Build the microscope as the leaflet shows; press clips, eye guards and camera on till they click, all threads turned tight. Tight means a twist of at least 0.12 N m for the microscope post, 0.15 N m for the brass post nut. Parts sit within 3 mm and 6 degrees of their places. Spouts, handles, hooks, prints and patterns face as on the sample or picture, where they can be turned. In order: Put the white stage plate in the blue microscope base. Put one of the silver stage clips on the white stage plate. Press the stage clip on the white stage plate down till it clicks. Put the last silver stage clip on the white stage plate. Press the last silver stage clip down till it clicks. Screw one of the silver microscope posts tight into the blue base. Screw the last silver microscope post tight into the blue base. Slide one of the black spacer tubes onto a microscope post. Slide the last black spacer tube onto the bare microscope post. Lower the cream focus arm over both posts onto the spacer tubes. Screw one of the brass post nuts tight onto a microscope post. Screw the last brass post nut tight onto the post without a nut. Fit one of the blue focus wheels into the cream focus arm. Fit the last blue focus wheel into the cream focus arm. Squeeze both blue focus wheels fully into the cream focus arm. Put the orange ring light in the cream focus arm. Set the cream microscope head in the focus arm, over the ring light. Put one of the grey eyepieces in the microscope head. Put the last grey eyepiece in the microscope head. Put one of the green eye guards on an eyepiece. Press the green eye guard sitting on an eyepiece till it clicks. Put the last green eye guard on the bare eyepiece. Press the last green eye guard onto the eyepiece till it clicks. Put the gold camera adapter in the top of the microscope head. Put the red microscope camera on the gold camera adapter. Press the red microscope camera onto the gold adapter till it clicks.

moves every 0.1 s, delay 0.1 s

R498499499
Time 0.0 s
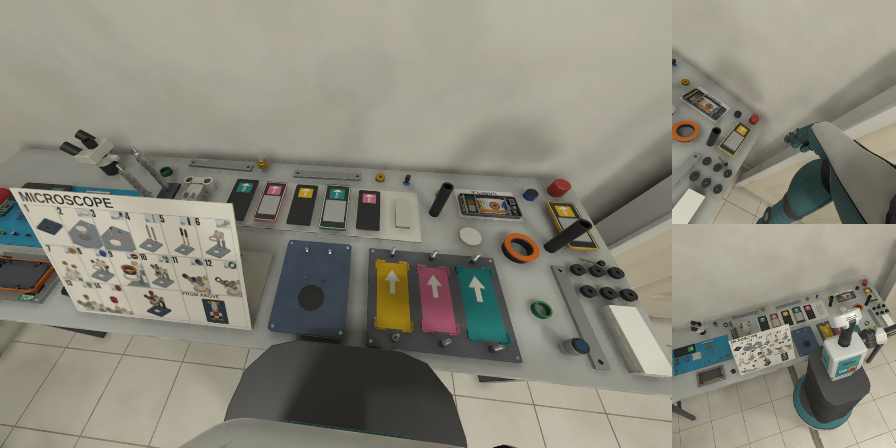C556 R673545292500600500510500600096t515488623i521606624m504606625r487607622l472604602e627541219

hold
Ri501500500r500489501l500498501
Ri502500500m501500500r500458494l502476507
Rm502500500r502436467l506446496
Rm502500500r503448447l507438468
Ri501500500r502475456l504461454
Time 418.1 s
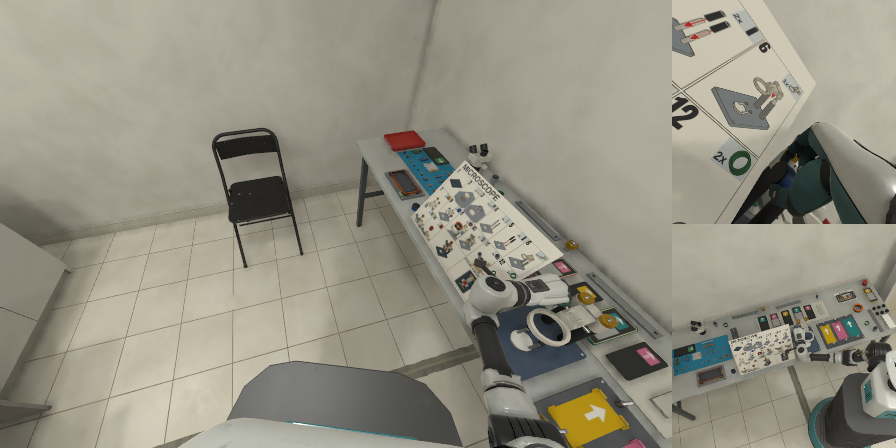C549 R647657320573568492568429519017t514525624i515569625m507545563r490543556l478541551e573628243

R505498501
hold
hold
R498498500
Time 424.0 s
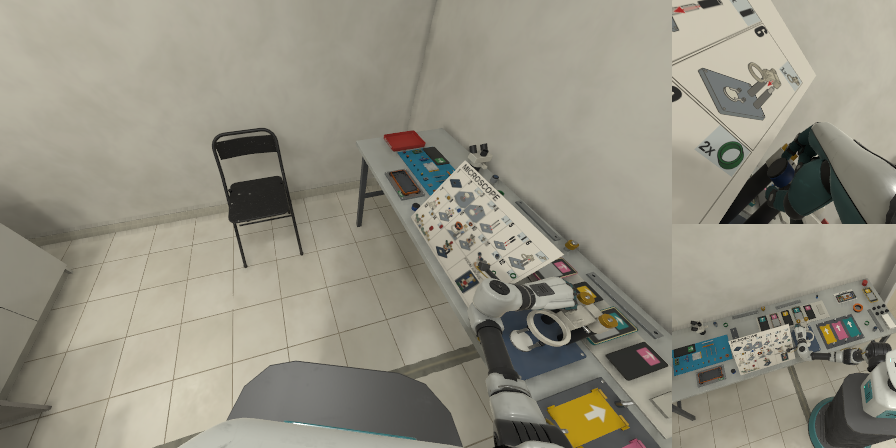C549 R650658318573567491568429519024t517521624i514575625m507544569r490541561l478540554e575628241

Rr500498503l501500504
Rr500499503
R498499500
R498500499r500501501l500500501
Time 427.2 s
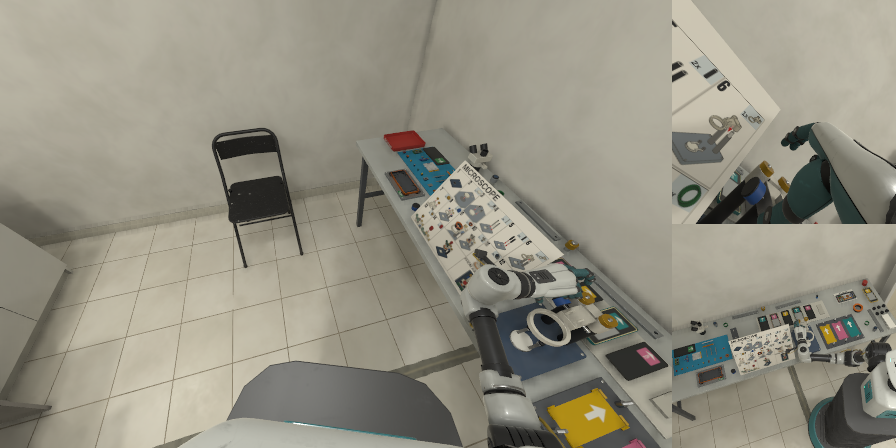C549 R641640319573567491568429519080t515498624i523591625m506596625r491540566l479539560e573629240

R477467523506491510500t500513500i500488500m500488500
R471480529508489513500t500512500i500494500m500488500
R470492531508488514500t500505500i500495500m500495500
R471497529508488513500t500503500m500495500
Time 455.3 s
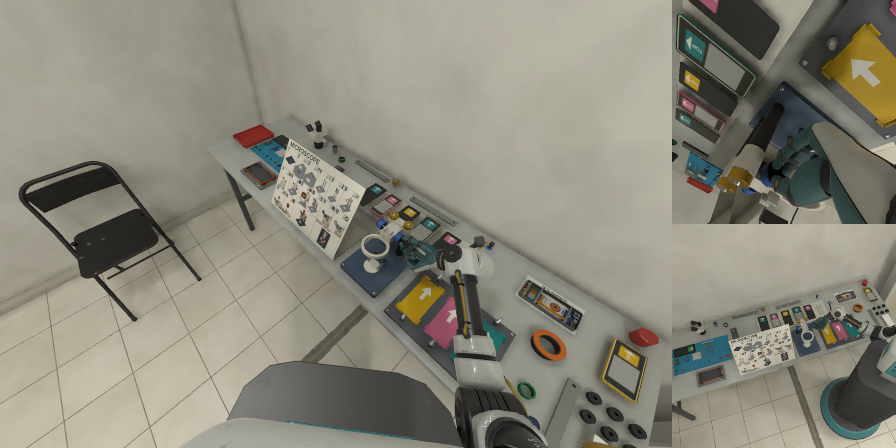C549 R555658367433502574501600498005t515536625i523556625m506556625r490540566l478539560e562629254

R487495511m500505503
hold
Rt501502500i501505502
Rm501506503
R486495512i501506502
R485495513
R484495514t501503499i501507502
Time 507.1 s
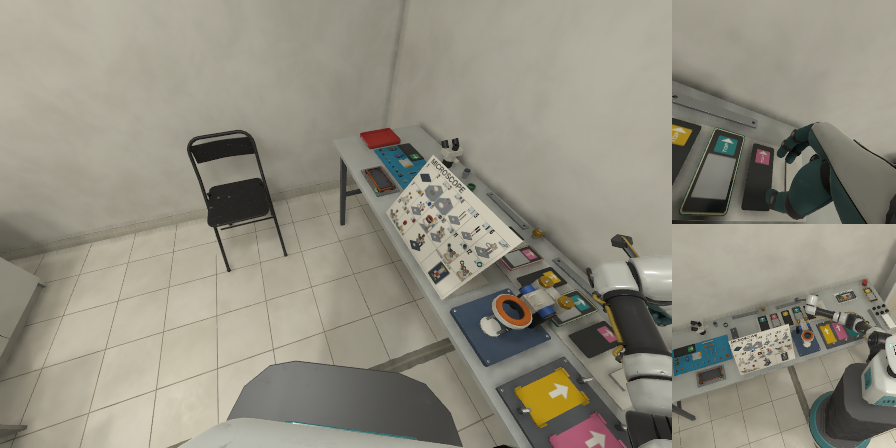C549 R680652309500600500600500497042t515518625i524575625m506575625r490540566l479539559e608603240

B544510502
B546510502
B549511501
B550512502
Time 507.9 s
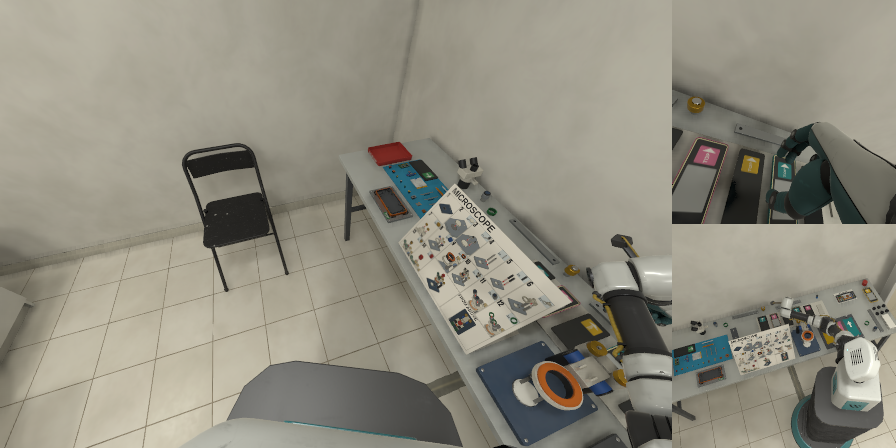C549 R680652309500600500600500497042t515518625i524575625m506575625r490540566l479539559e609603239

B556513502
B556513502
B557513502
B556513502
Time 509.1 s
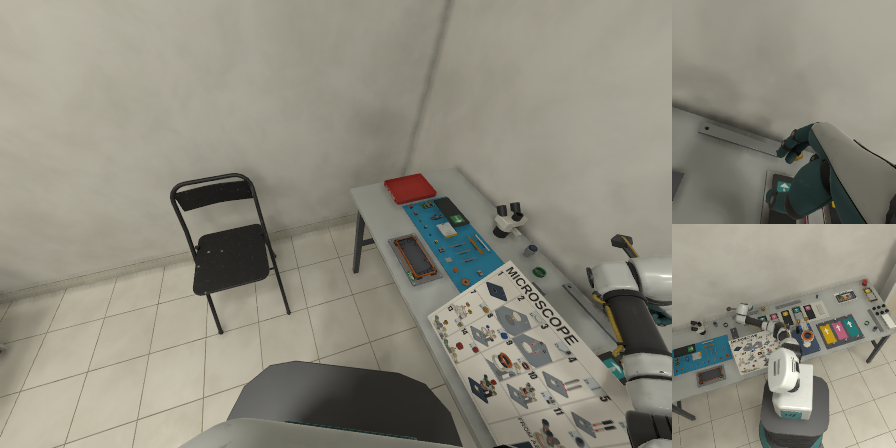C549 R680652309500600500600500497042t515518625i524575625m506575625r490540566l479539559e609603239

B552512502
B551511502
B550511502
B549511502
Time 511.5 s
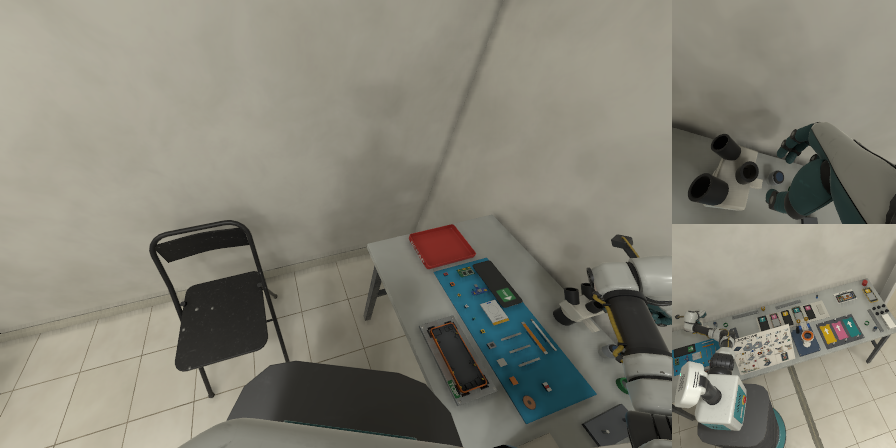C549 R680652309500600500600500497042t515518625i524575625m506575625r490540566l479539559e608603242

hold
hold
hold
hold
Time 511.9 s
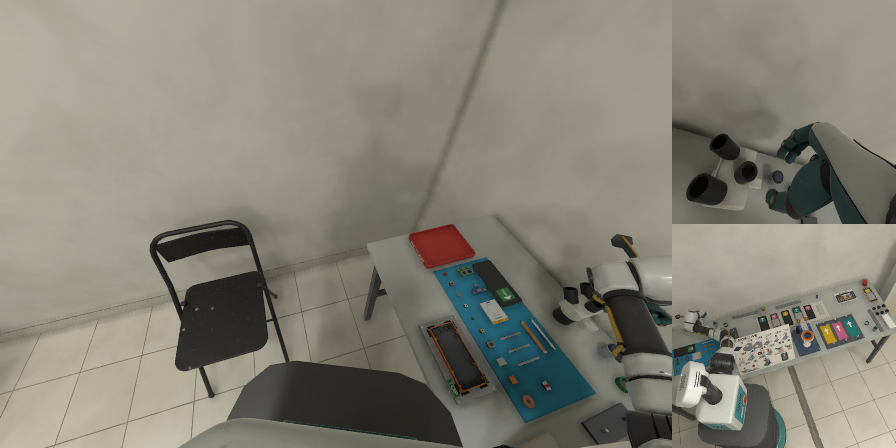C549 R680652309500600500600500497042t515518625i524575625m506575625r490540566l479539559e608603242

hold
R498502509
R496505518
R495510523500499500500
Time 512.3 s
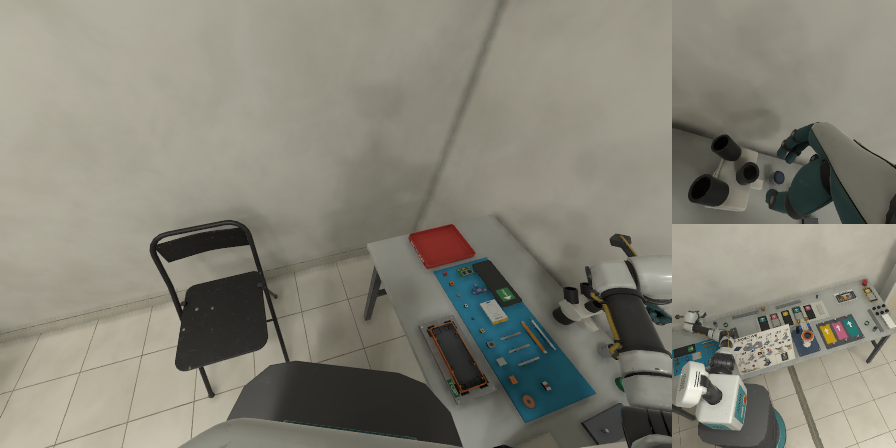C549 R680653313500600500600500497042t515518625i524575625m506575625r490540566l479539559e606605247

R496514518
R497518510
R498519503
R499517499
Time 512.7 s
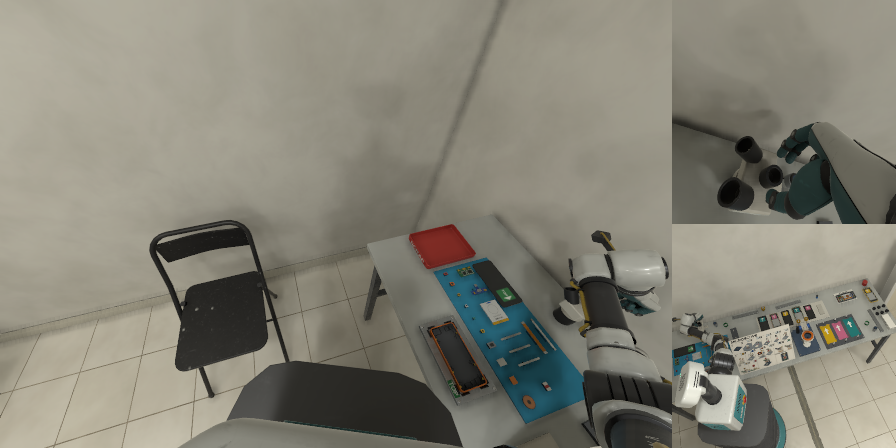C549 R679660317500600499600500498042t515518625i524575625m506575625r490540566l479539559e601606255

R499515498
R499508499
hold
hold
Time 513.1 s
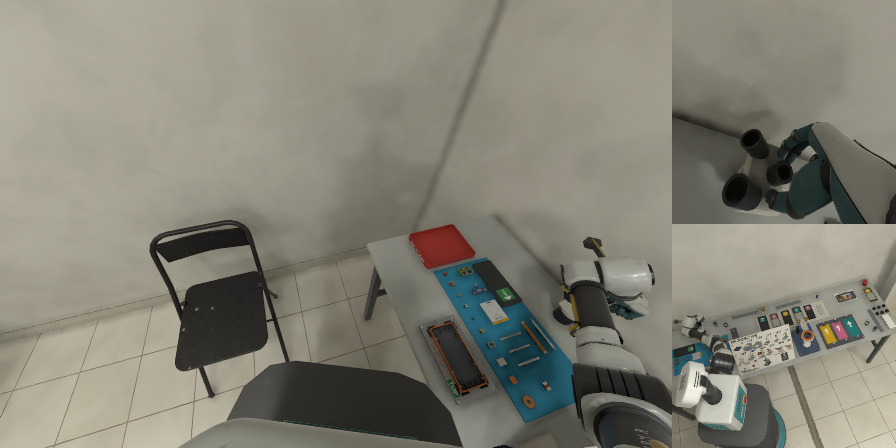C549 R679665317500600500600500498042t515518625i524575625m506575625r490540566l479539559e600607257

R498498499
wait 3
R499497498
hold
hold
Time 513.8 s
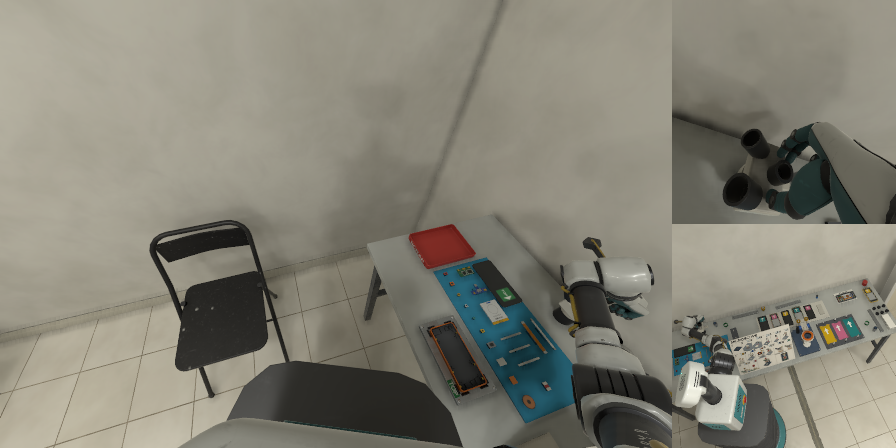C549 R679665317500600500600500498042t515518625i524575625m506575625r490540566l479539559e600607256

hold
Rt500507500i500495500m500495500
hold
Ri500495500m500495500
Rt500506500i500495500m500495500
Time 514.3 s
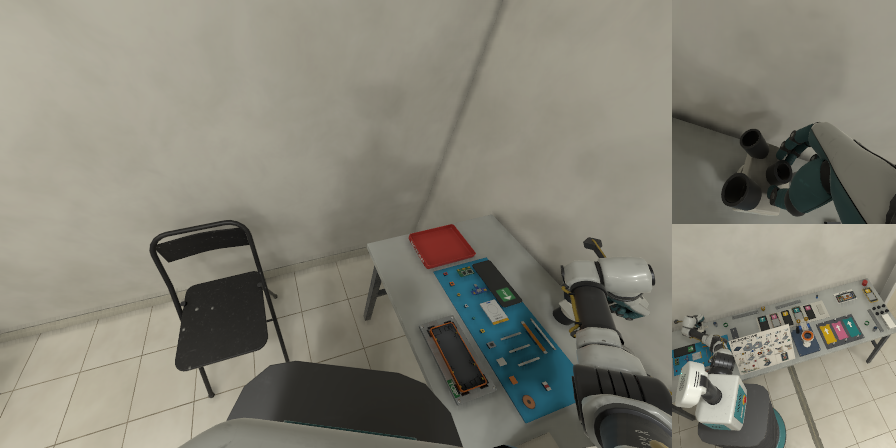C549 R679665317500600500600500498031t515524625i524571625m506571625r490540566l479539559e600607256

Rt500505500i500495500m500495500
Rt500506500i500495500m500495500
Rt500500499i500495500m500495500
Ri500500499m500497500
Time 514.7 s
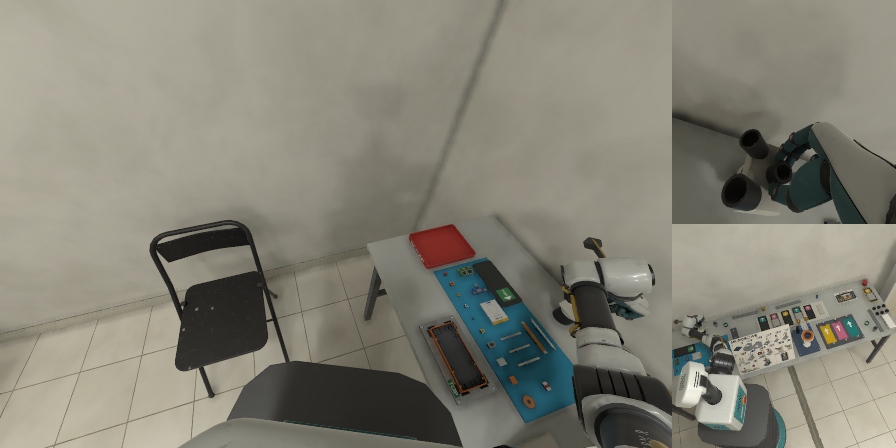C549 R679665317500600500600500498024t515527625i524566626m506566626r490540566l479539559e600607256

Rt501515496i499494498m500494498r500500498
Rt502528491i498489496m500490495r500500497l501500497
Rt504537485i498484495m499485493
Rt504535486i498484495r500500497
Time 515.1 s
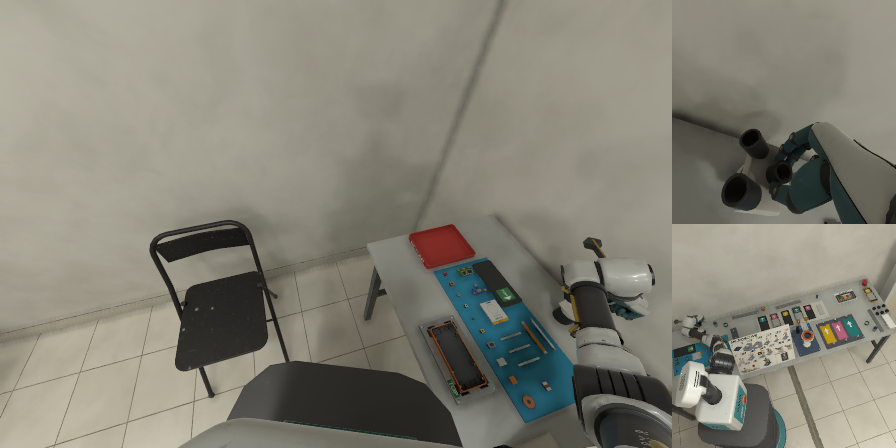C549 R679665317500600500600500498021t515529624i524565625m506565625r490540564l479539557e600607256

Rr500500497l501500498
Ri497483495m500485493l500500498
Rt504533486r500500497l500500498
Rl500500498
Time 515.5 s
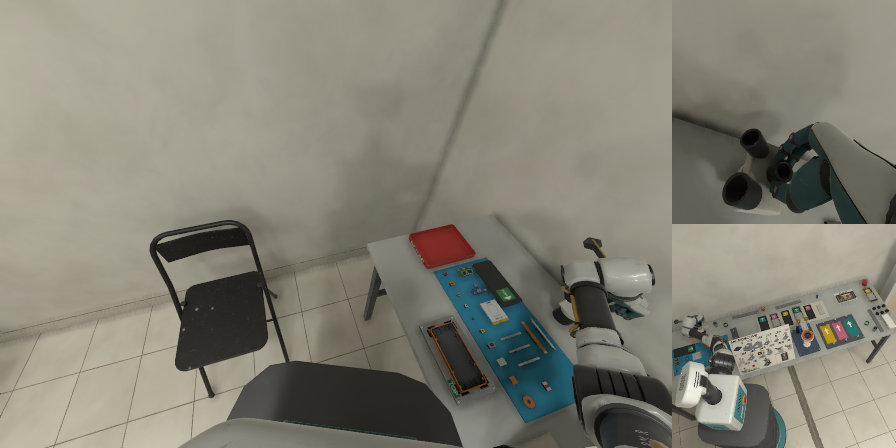C549 R679665317500600500600500498020t515529624i524565625m505565625r491540561l479539555e600607256

R499495500i498483494r500500497l500501498
R499490499
R499479499
R498465499r499501498l500501498
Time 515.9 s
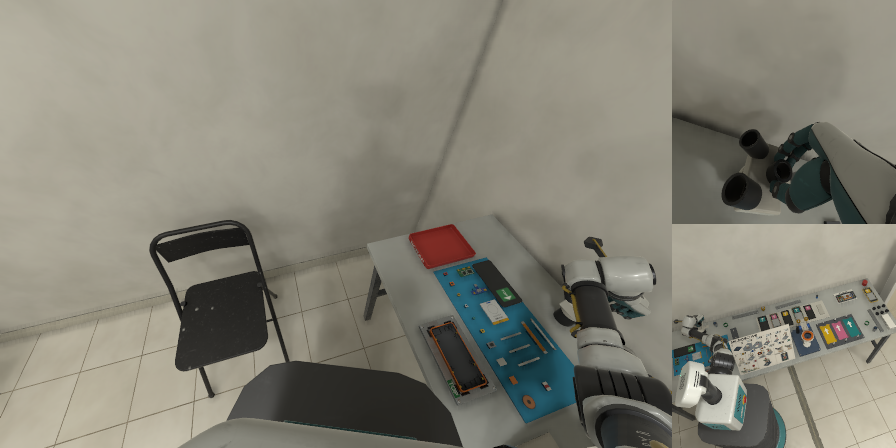C549 R679663317500600499600500498020t515530624i525565625m505565625r491540558l479540553e601607255

R494458502501495500500
R487458505501488500500
R481466508500483500500
R478472510500480500500r500502499l500501500
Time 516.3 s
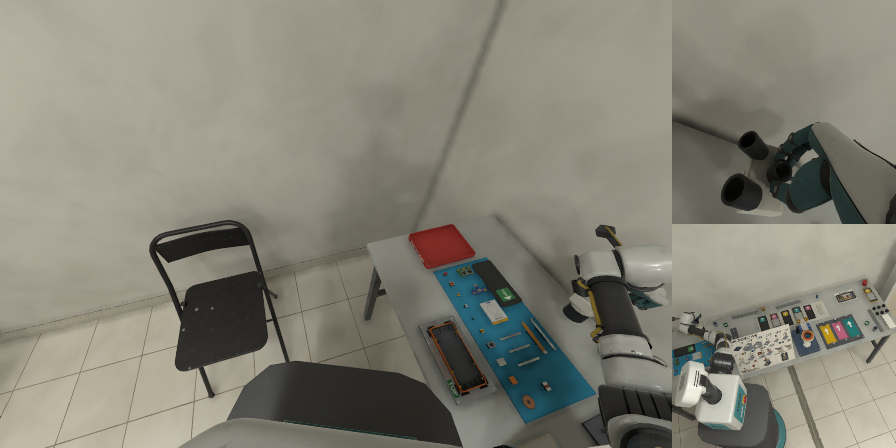C549 R676650318500600500600500507020t515530624i525565625m505565625r490541557l478541551e604605249

R477477510500479500500
R477478510500479500500
R477479510500479500500
R477479511501479501500
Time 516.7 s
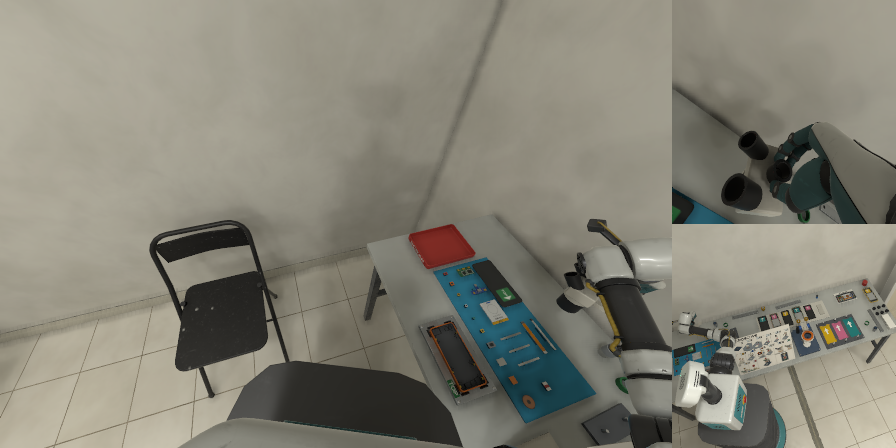C549 R668643322501600500594500534020t515530624i525565625m505565625r490543556l478542551e608603241

R478478510501479501500
R477478510500479500500
R477478510500479500500
R476479511500479500500
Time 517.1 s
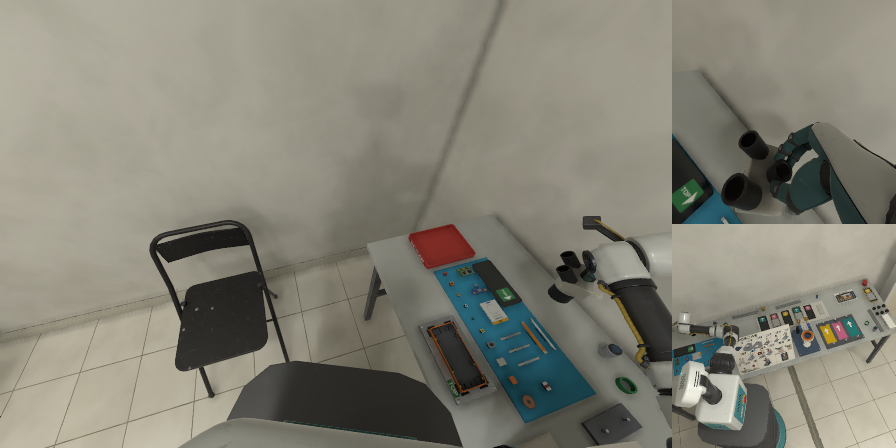C549 R660636326501600500581500558020t515530624i525565625m505565625r490543556l478542551e613598236

R477478511500479500500
R477478510500480500500
R478478510501479501500
R478479510501479501500
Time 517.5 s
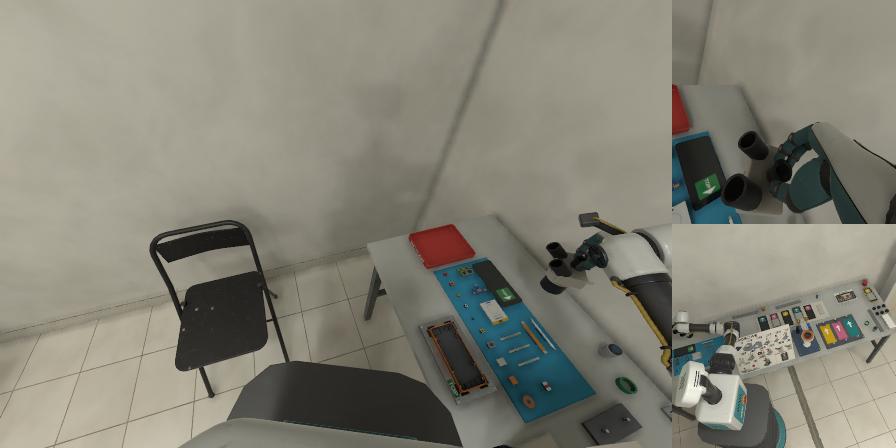C549 R651629331501600500562500578020t515530624i525565625m505565625r490543556l478542551e616593233

R478479510500479500500
R477478511500480500500
R477477511500479500500i496482493
R477478511500479500500
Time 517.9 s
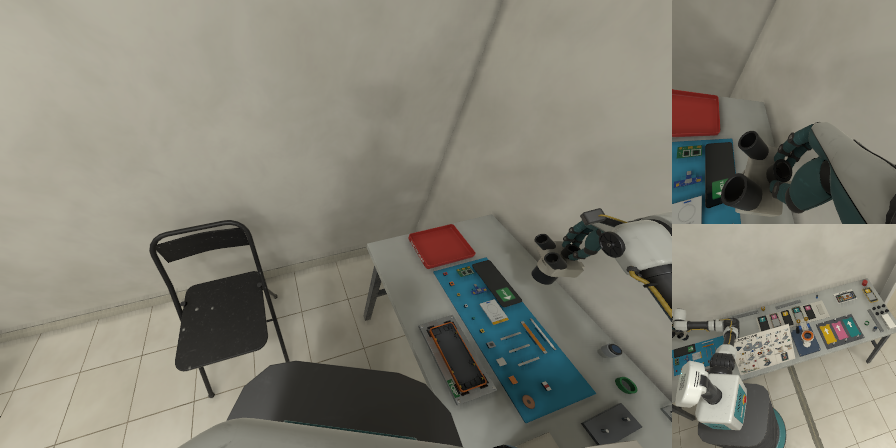C549 R642622335501600500535500594020t515530624i524565625m505565625r490543556l478542551e619588234

R477479510500479500500
R477479510501479501500
R478479510500480501500
R480480509500482500500
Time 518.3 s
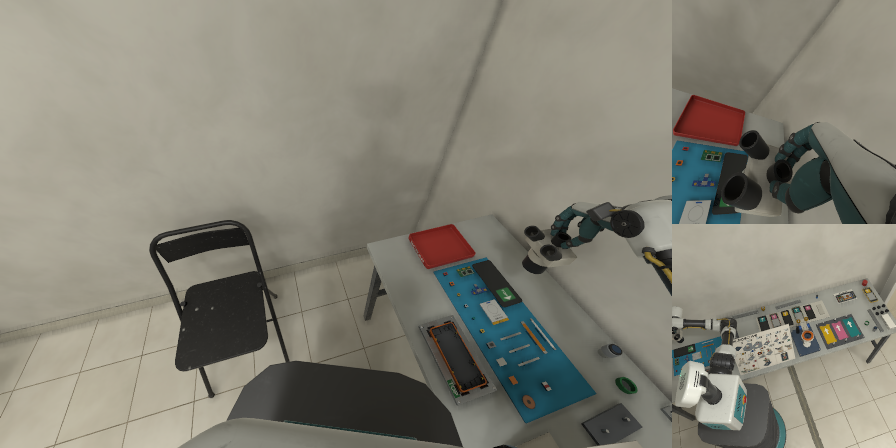C549 R634615339500600500508500600020t515529624i523565625m505565625r490543556l478542551e618588239

R482483508500485500500
R486486505500488500500
R490490503500492500500
hold
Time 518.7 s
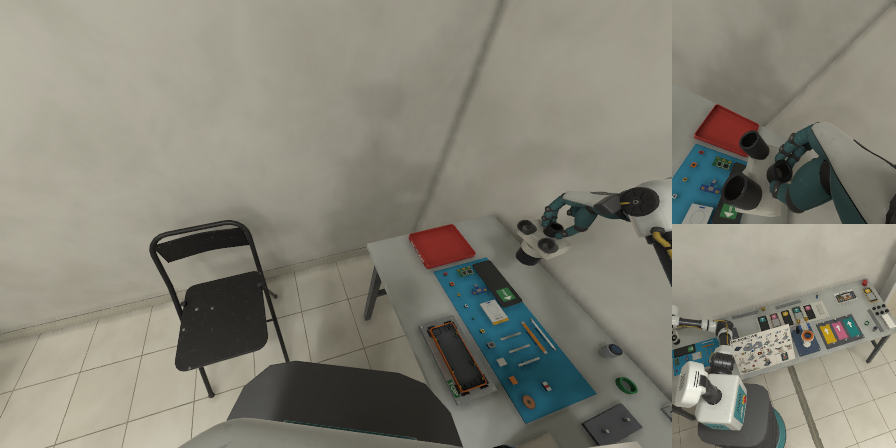C549 R629611342501600500491500600020t515529624i523565625m505565625r490543556l478542551e617590244

hold
R499496499500500501500
R499496499
hold
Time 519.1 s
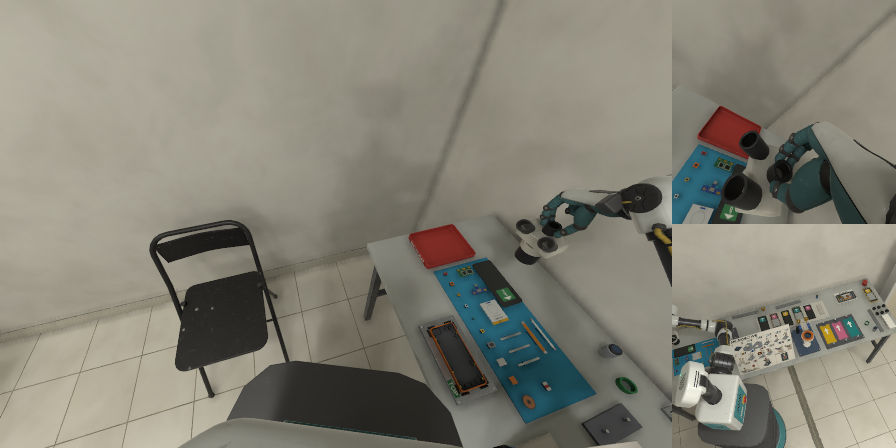C549 R629610342500600500490500599020t515529624i523565625m505565625r490543556l478542551e616590245

hold
B498499499
B494498497
B488496494
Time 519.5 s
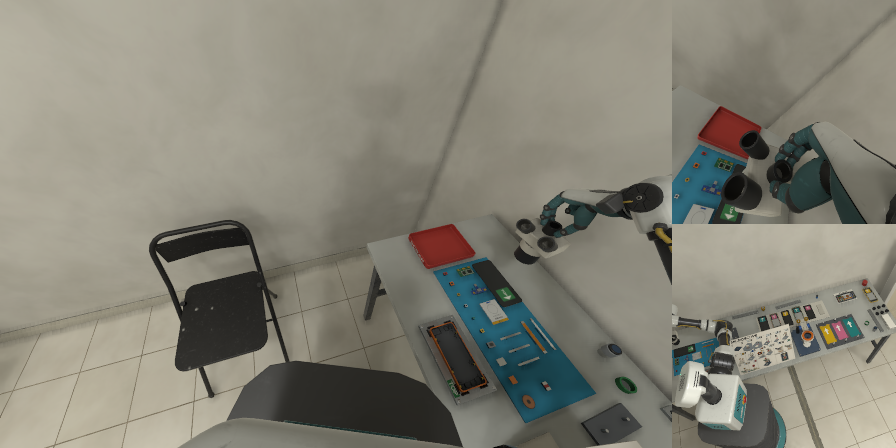C550 R629611342500600500490500599020t515529624i523565625m505565625r490543556l478542551e617590245

B484495491
B479493488
B475492486
B470491484
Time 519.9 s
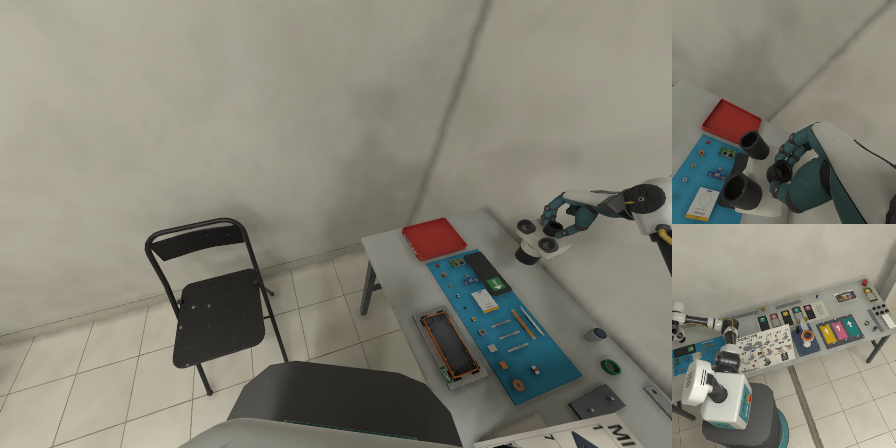C550 R629611341500600500490500599020t515529624i523565625m505565625r490543556l478542551e617589243

B466490482
B462488479
B459487477
B455487475
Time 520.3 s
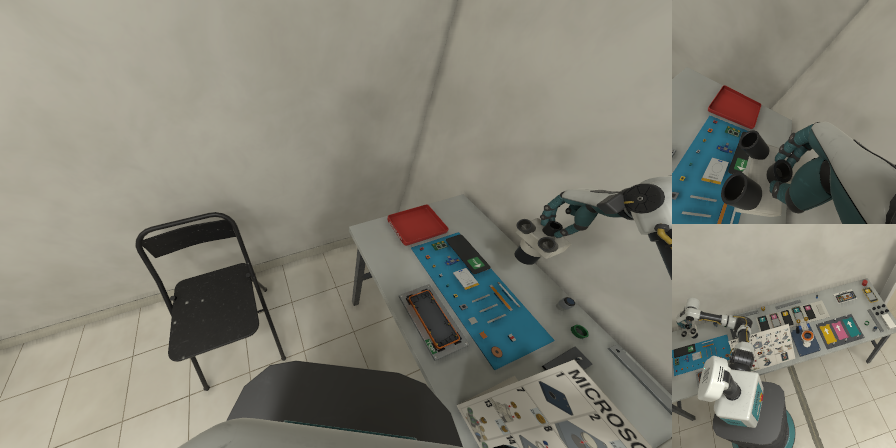C550 R629610342500600500490500599020t515529624i523565625m505565625r490543556l478542551e616589247

Rt503532486m501484492 B452486474
B449485473
B447484471
B446484470
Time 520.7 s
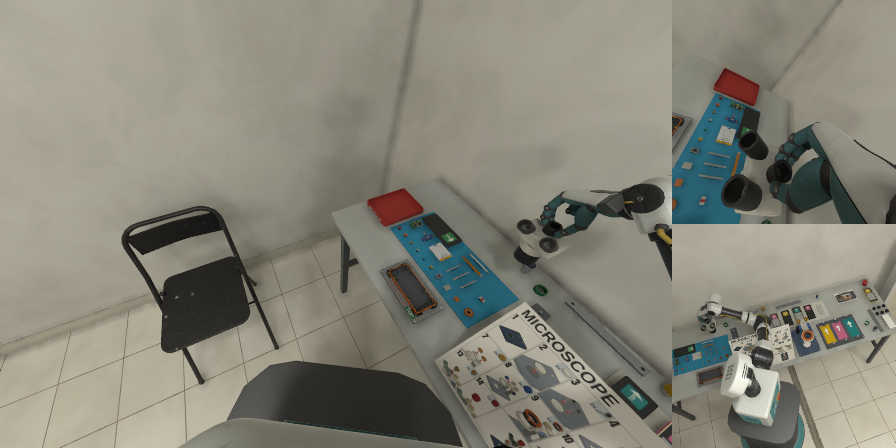C549 R629610342500600500490500599021t515529624i524565625m507565625r490543556l478542551e617589244

B443483469
B442482469
B442482468
B442483468
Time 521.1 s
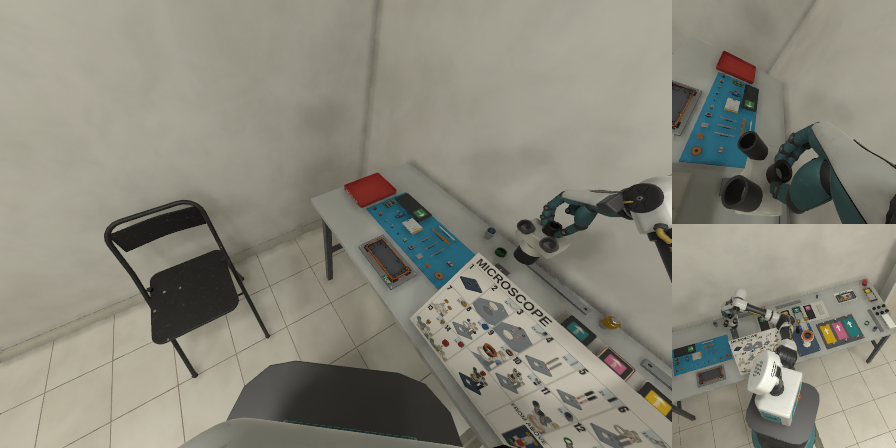C549 R629610342500600500490500599021t514529624i524565625m507565625r490543556l478542551e616590249

B440483468
B441483468
Rt505533487 B442483468
B443483469
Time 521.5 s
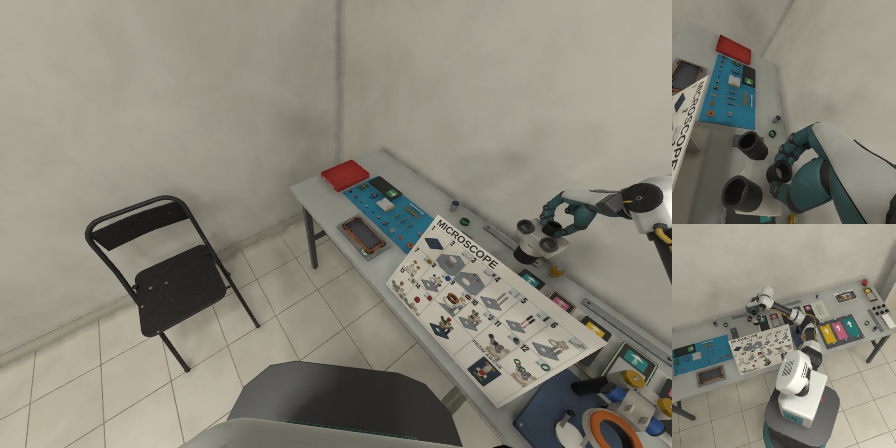C549 R628610342500600500490500599021t514529624i524565625m507565625r490543556l478542551e615590249

B445483470
B447484471
B449485472
B452486474
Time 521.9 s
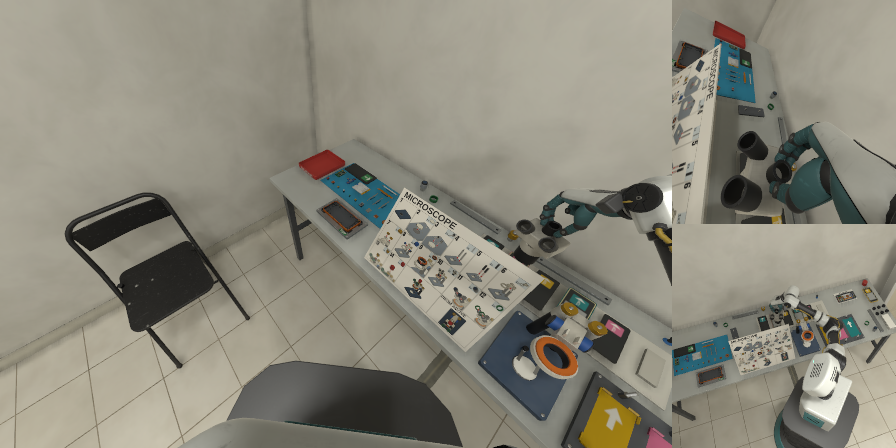C549 R628611342500600500490500599021t515529625i524565625m507565625r490543556l478542551e616590245

B454486475
B457487477
B461488479
B466489481
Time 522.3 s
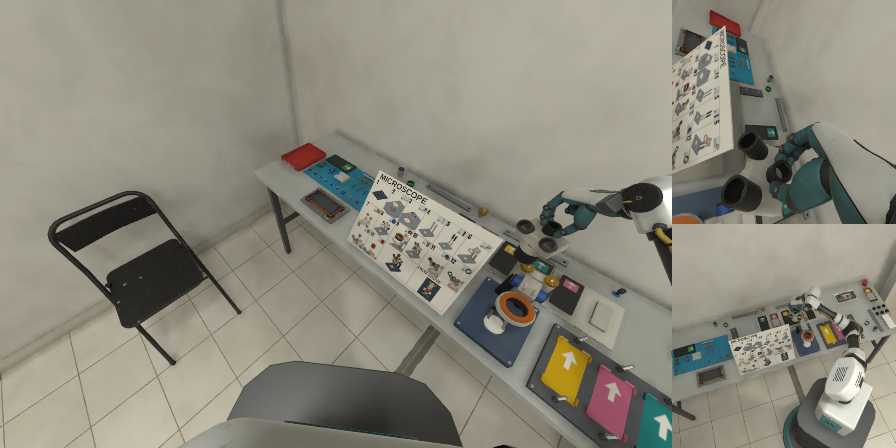C549 R628610342500600500490500599021t515529625i524565625m507565625r490543556l478542551e616590246

B469490483
B473492486
B478493488
B483494490
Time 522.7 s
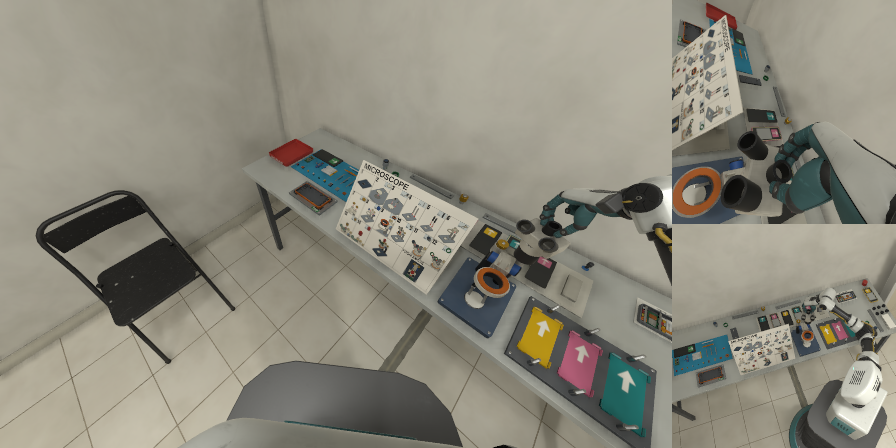C549 R628610342500600500490500599021t515529625i524565625m507565625r490543556l478542551e616590247

B487496493
B492498496
hold
hold
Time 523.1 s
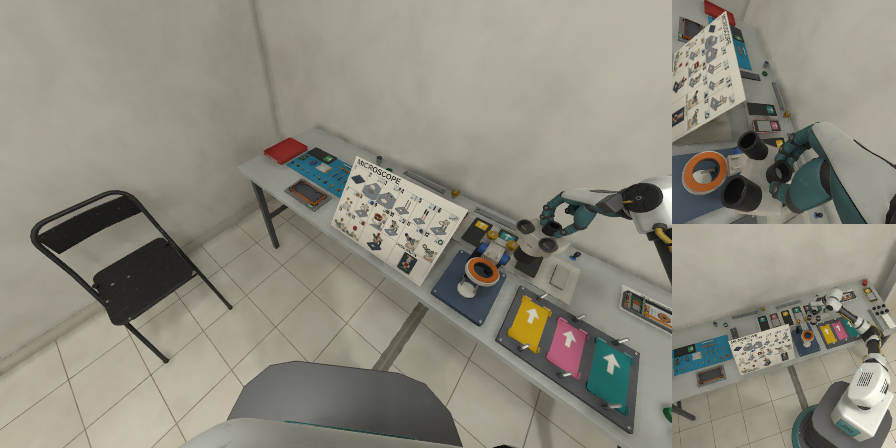C549 R628610342500600500490500599021t515529625i524565625m507565625r490543556l478542551e616590246

hold
R492500501500495501500
R485503499500489502500
R477505498500483504500
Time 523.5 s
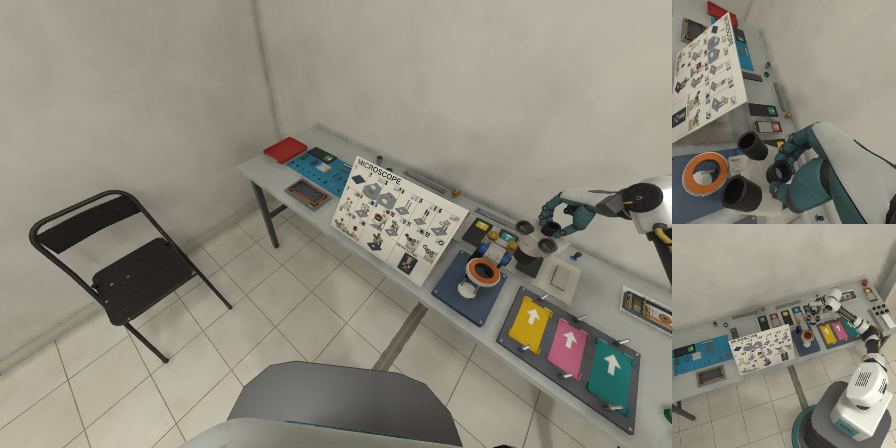C549 R626612342499600500484500599021t515529625i524565625m507565625r490543556l478542551e616590245

R473506499499480504500
R471507500499479505500
R471508501499479505500
R474512500500481504500
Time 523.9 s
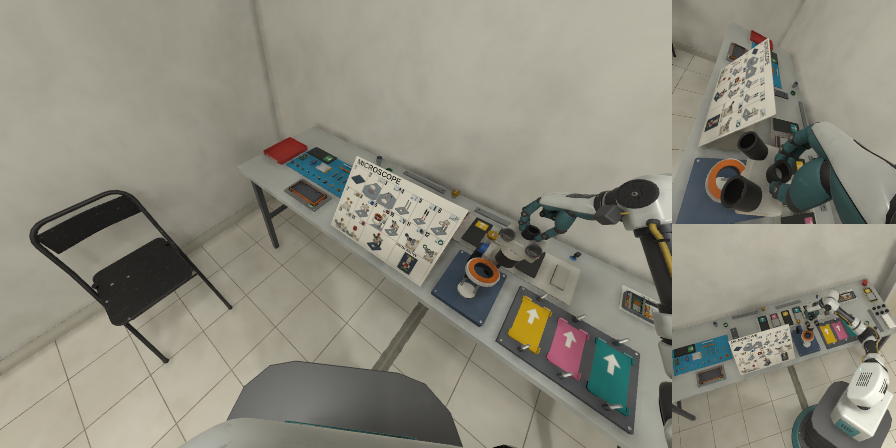C549 R616616342493600498458499591021t515529625i524565625m507565625r490543556l478542551e613594250

R478515500500484503500t506533486
R485519499500490502500
R493518498499495501500
R498511498
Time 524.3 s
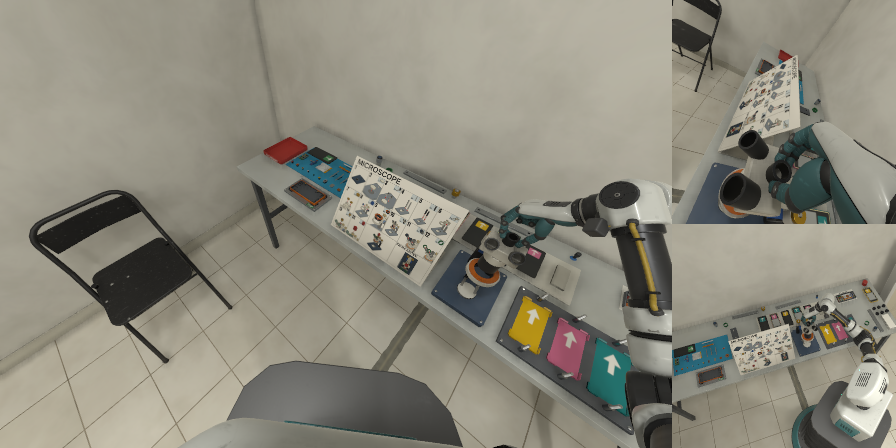C549 R610624342491600496445498583021t517529625i524565625m507564625r490543556l478542551e609599252

hold
hold
hold
Rt503533486m499485493
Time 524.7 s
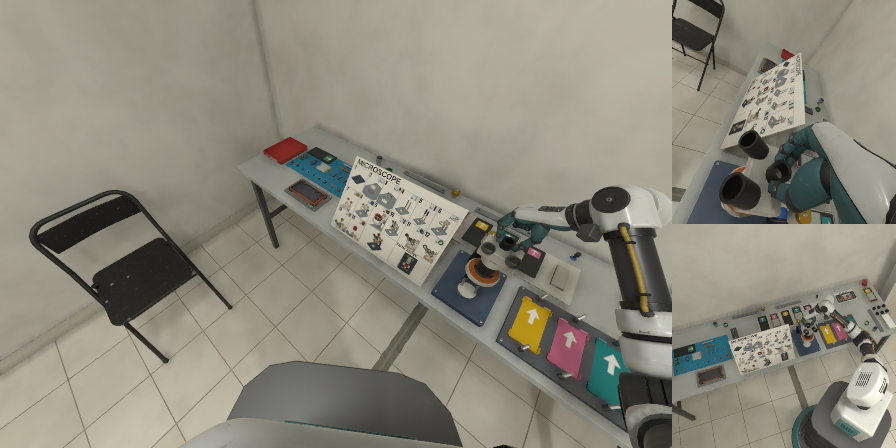C549 R610625342491599496444498583021t517529625i524565625m507564625r490543556l478542551e608599252

hold
hold
hold
R499496499500499501500
